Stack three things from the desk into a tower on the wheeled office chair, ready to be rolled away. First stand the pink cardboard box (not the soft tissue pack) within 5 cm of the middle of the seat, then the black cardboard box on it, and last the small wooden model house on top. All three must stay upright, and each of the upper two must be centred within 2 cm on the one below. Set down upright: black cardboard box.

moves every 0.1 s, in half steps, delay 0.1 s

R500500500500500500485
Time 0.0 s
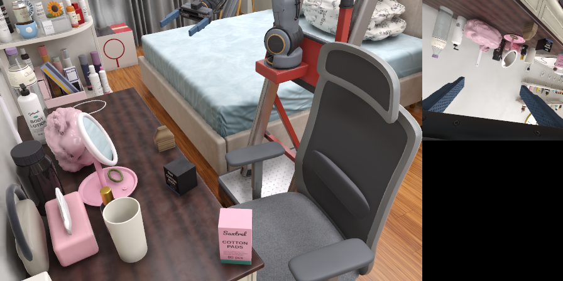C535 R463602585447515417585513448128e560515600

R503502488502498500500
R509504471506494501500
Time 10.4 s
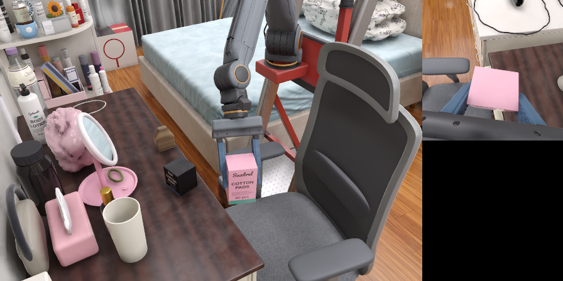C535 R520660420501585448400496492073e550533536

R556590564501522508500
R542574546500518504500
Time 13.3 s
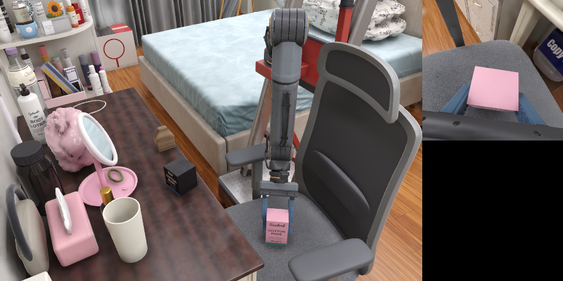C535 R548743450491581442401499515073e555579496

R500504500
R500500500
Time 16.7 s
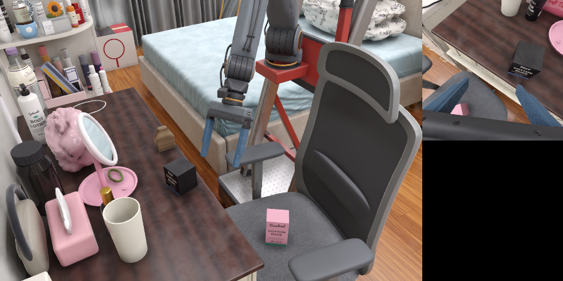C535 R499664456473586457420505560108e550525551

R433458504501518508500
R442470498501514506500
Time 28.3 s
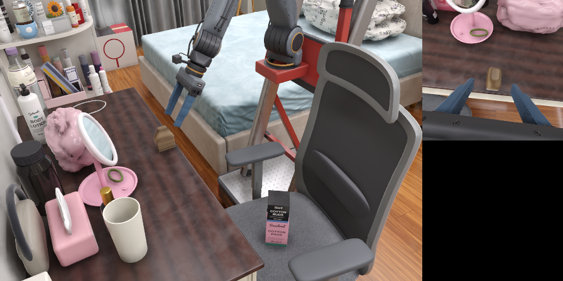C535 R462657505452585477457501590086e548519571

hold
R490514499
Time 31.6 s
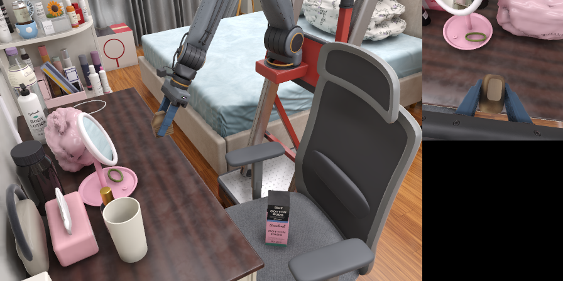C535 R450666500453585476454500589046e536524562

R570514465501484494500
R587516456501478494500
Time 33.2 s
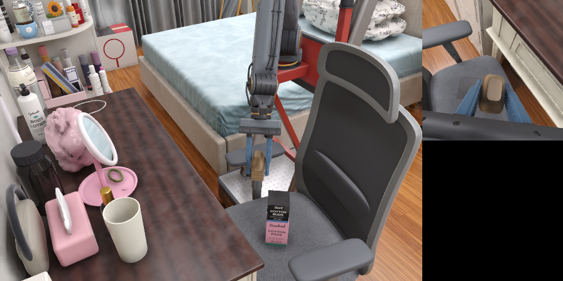C535 R534684457491586449402502520046e555529541

R559540472498494502500
R544544478498496502500
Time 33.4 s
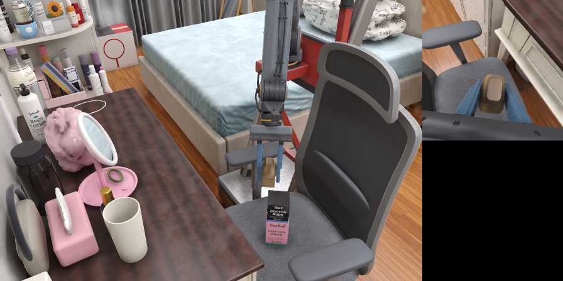C535 R543689453492585448401501517046e559533533

R530544485
R515540491
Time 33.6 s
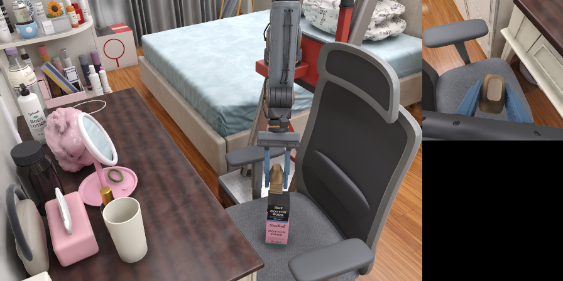C535 R547694451492585447401500515046e560537528

R506530499500500500500
R500518502
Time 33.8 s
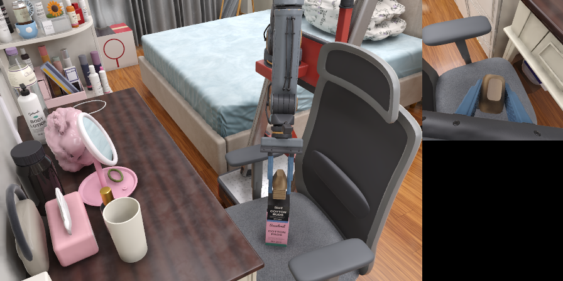C535 R548697450492585447401500515046e560538526

hold
hold
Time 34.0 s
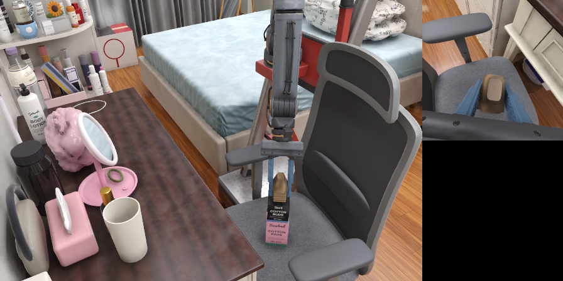C535 R548700450492585447401500515046e560540524

hold
R500502500
R500506500
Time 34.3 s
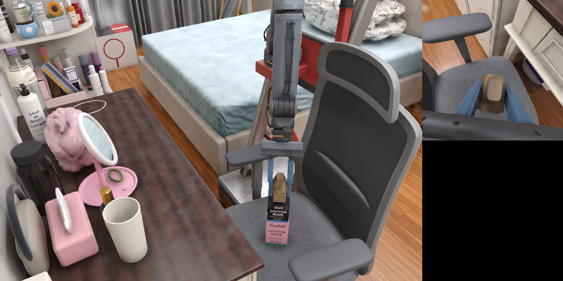C535 R548700450492585447401500515046e560540524

R500510502
R500510502
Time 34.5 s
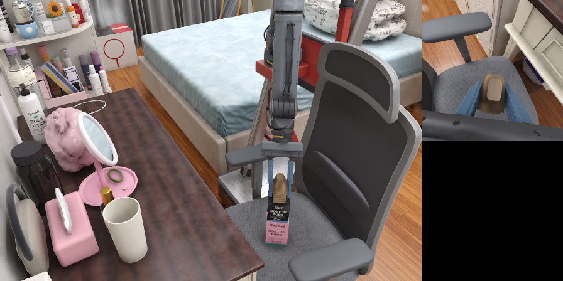C535 R548701450492585447401500515046e560540523

R498508502
R498506500
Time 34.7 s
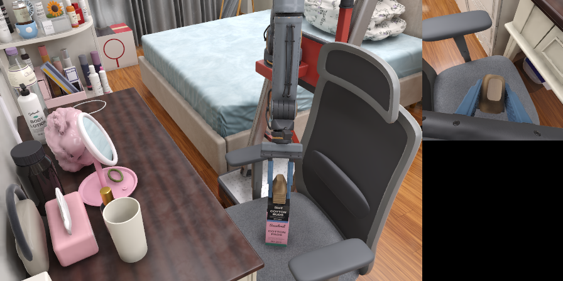C535 R548702450492585447401500515046e559541523

R500504500
R502504500
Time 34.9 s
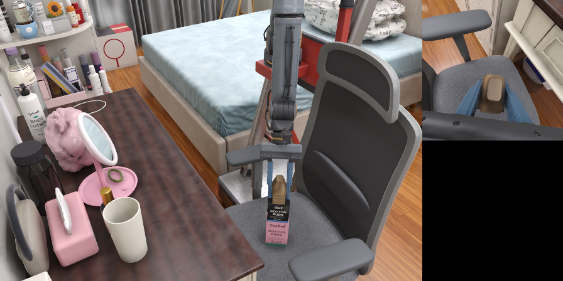C535 R548702450492585447401500515046e559542522

R500500500
hold
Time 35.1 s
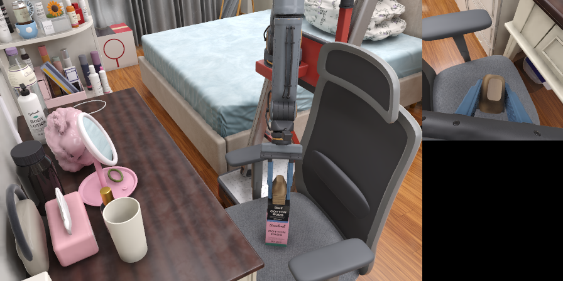C535 R548702450492585447401500515046e559542522

hold
hold
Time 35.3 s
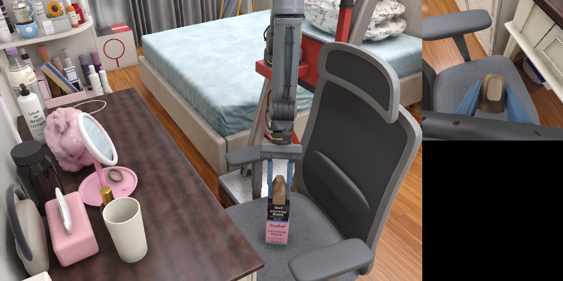C535 R548702450492585447401500515046e559542522

hold
hold
R500500500500500500536
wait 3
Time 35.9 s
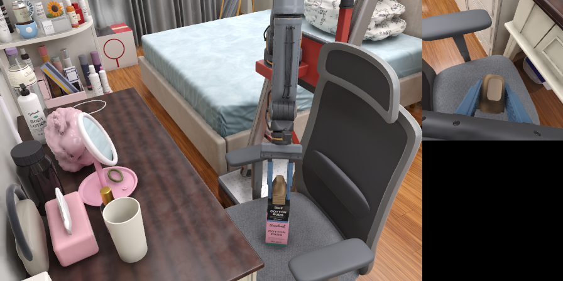C535 R548702450492585447401500515051e559542522

hold
hold
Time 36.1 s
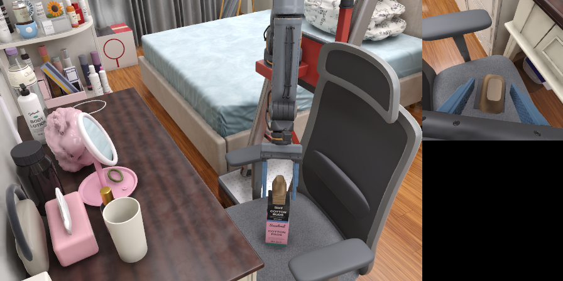C535 R548702450492585447401500515082e559542522

R502498500
R502484500
R500466500
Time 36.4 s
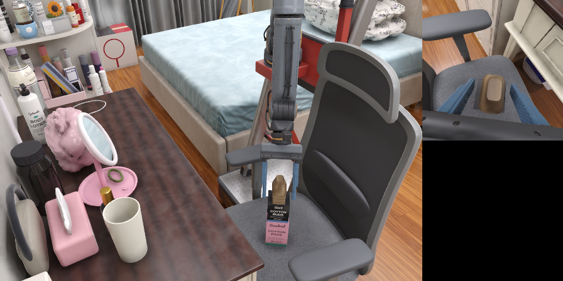C535 R548702450492585447401500515082e559541522

R500448502
R499436506
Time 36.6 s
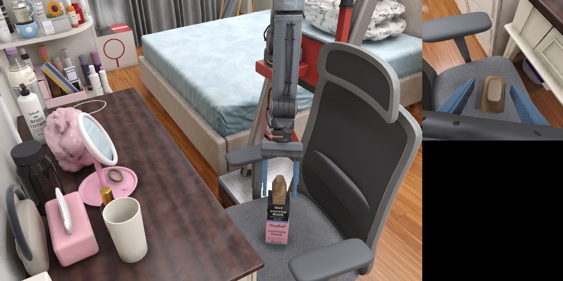C535 R548699450492585447401500515082e560539525

R502424516504500500500
R505418529508500499500
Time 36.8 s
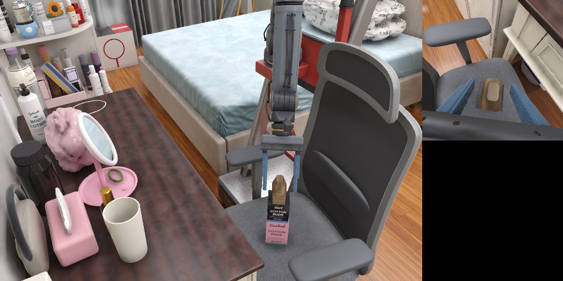C535 R548690451492585448401500515082e561532534

R507422547514500497500
R508436559516500498500
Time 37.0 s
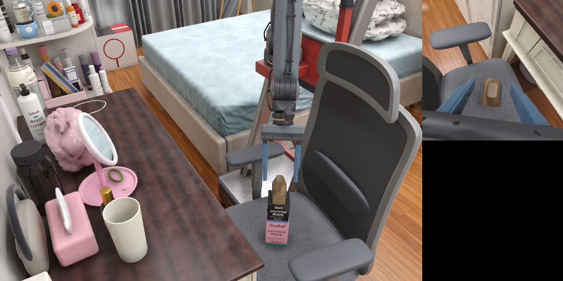C535 R549681455492586450401500515082e563526544

R510448561516500498500
R510456559516500498500
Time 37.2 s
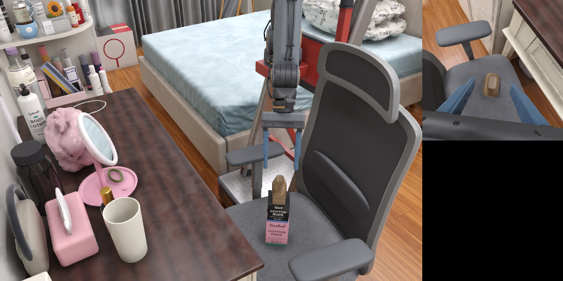C535 R550676460493589454401500515082e564524549

R507464551516500498500
R506472543512500497500
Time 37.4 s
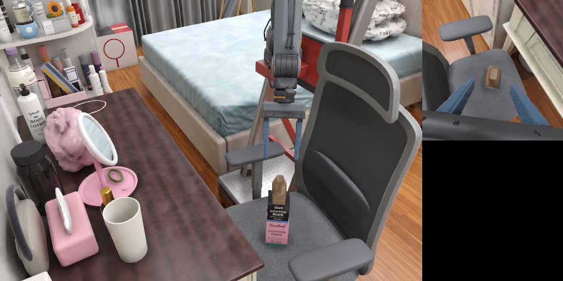C535 R551671466493591459401500515082e565520557

R505478535508500499500
R505482529506500499500
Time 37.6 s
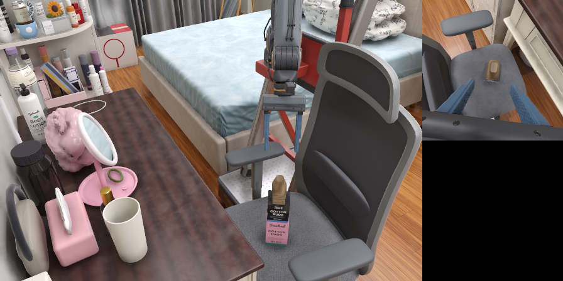C535 R551668470494593463401500515082e566519562

R503490514
hold
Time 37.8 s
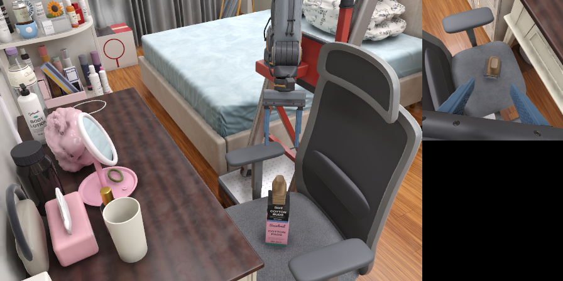C535 R552666474495594466401500515082e566517566

R500500500
hold
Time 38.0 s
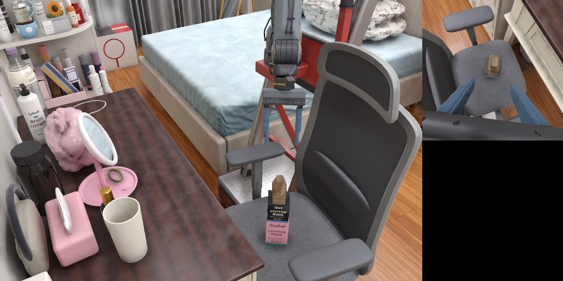C535 R552666474495594466401500515082e566517566

hold
hold
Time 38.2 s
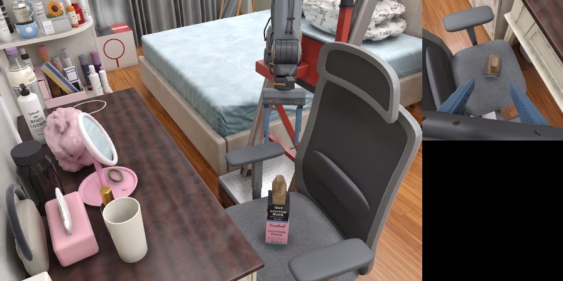C535 R552666474495594466401500515082e566517566

hold
hold
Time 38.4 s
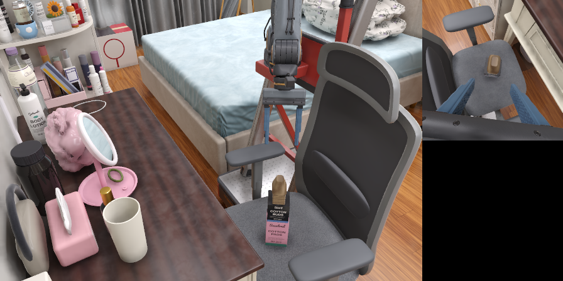C535 R552666474495594466401500515082e566517566

hold
hold
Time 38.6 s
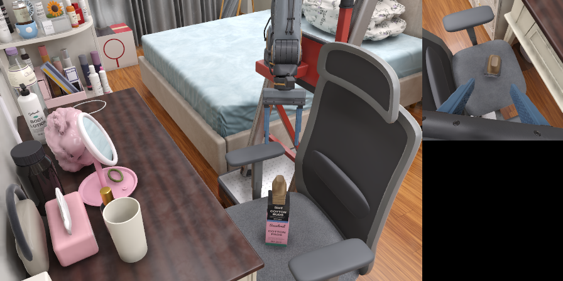C535 R552666474495594466401500515082e566517566

done
